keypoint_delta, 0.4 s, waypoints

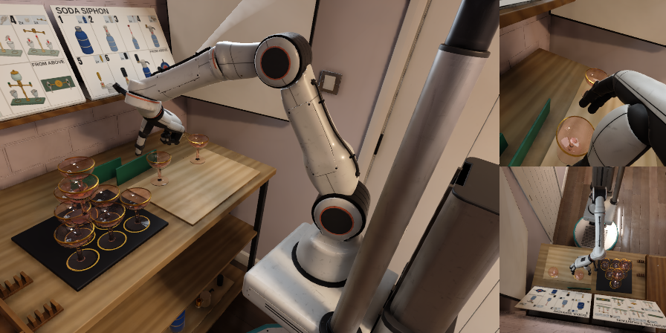R -284 519 991, -30 94 17, 52 1 86, 112, tips 22 0 176, 34 133 178, 9 133 178, -14 57 94, -30 55 85. Base. Camera 699, 6 50 87, 99 -11 0

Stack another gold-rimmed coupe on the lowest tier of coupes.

R513527522496500499502498506t500499500i500500500m500500500r500500500l500500500 B500500500
